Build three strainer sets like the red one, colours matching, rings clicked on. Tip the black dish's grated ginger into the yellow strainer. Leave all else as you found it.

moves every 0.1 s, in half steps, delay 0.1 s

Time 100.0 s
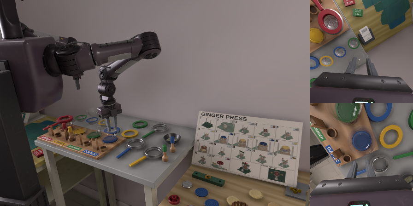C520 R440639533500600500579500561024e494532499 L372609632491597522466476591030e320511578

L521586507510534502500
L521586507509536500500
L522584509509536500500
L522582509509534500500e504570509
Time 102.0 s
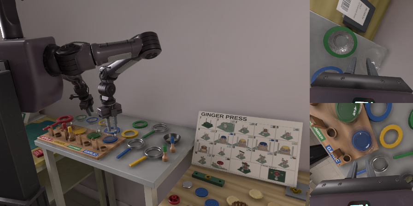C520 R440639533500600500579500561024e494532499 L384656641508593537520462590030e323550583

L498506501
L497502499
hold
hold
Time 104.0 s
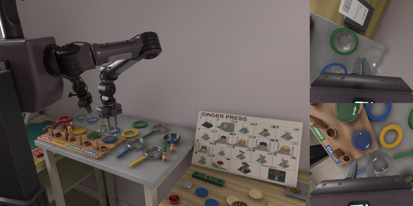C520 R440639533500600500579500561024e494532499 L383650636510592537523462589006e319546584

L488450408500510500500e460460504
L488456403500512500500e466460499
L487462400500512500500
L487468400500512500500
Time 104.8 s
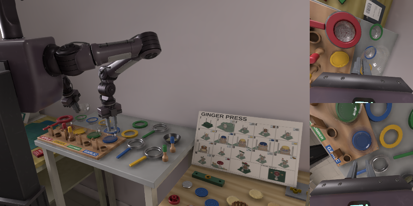C520 R440639533500600500579500561024e494532499 L378634593516593534538462584006e304533584

L486514398500512500500
L489536414500512500500
L492556433500512500500
L493554459500510500500e516534501
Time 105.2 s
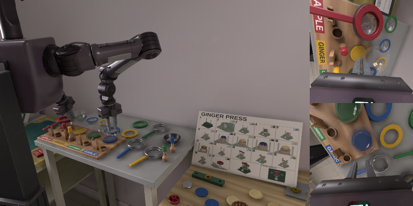C520 R440639533500600500579500561024e494532499 L376639573519593533546462580006e307536584

L496542482500506500500e511522499
L497522495
hold
hold
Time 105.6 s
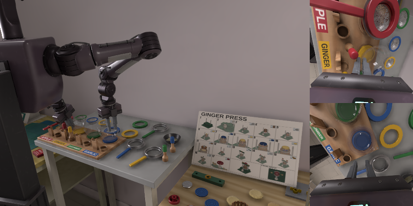C520 R440639533500600500579500561024e494532499 L376647569520593532549463579006e310542584

hold
L498506501502502499500
L501516502
L500518500
L499518498501500497500
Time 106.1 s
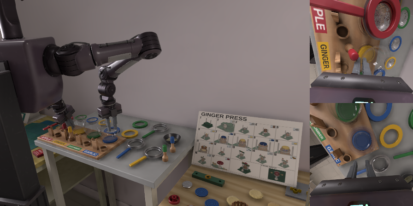C520 R440639533500600500579500561024e494532499 L376649569520593532550462578006e310543584

L498514496
L497510499500500500518
L497504499
L497502499
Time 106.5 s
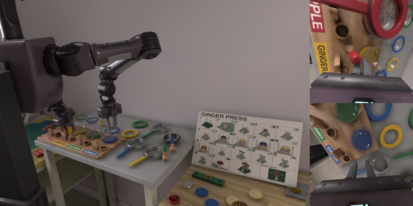C520 R440639533500600500579500561024e494532499 L376653569521592532550462578006e310546584

hold
hold
hold
hold
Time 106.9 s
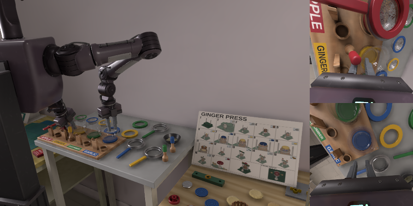C520 R440639533500600500579500561024e494532499 L376653570521592532550462578025e310546584

hold
hold
R504496494499490498513 L494482492
R509494491499480498500e506514479 L490464485
R510496488500472500500e508524467 L488440484496500502500e490460503
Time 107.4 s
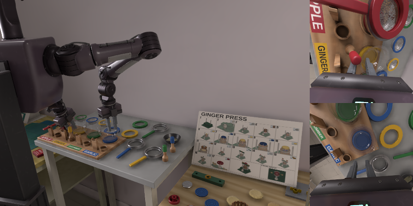C520 R440639533501600500577500564024e494532498 L376652569521593532550462578024e309545584

R511500486500468500500e507522465 L488420484493500504500e487444500
R514504487500466500500e506516471 L493410499490500507500e483436497
R513506489500464500500e504518471 L499414521487500509500e481438494
R511504490500464500500e502516472 L511434550487500509500
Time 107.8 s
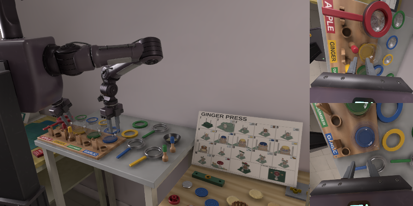C520 R443639530500600500560500580037e495537490 L374636567518594527551467580024e306534584

R510504488500464500500e505512473 L520462577487500509500
R513506489500464500500e501508475 L525490588487500509500
R513506489501464497500 L530510588487500509500
R512506488501464497500 L531524585487500509500
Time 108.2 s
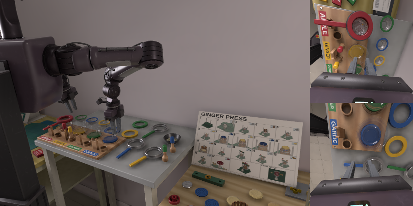C520 R446640528500600500536500593037e496540484 L378627582511598517553479583024e305527583

R510508488500464500500 L527532583487500506500
R510508488500466500500 L524536577487500506500
R509506487500466500500 L522536572488500508500
R510508488500464500500 L516528555490500507500
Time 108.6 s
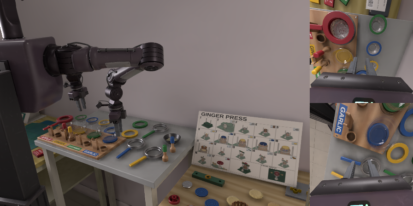C520 R449642526501600500509500600037e496541479 L385634601505600506554492584024e315532584

R510508488500464500500 L510518535494500505500
R510508488500464500500 L503508516
R508508489500464500500 L496502502500498500500
R508508489500464500500
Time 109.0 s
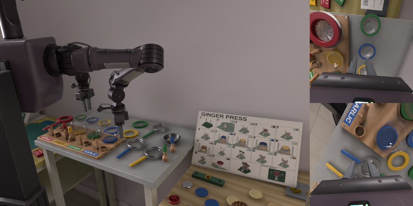C520 R452644524500600500481500598037e496541474 L388638609500600500554500584024e325536583

R508510489500464500500
R509510491500466500500
R511510490500466500500
R511512490500464500500
